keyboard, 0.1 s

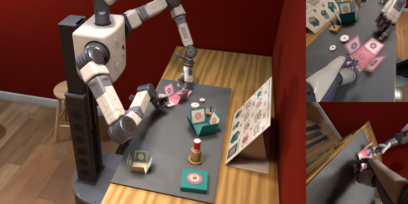R 60 1097 1555, 39 91 -10, 25 0 97, 0, tips 33 78 95, 29 110 121, 6 40 64, -10 38 58, -22 37 54. L 155 1087 1797, -53 84 11, -39 -36 84, 0, tips 33 -78 94, 31 -108 121, 5 -40 64, -10 -38 58, -22 -37 55. Base. Camera 1123, 0 55 83, 100 -1 0

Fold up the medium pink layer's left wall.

R> d1 w2
